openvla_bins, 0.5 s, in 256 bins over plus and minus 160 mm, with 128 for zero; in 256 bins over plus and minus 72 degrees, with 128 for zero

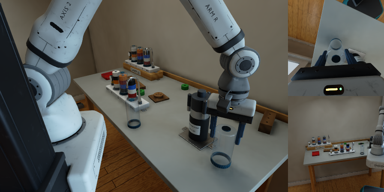R 236 117 521, 6 90 44, -85 -19 49, 57. Base. Camera 465, -6 -90 -44

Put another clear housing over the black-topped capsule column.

108 38 110 128 127 127 122 128 128 128
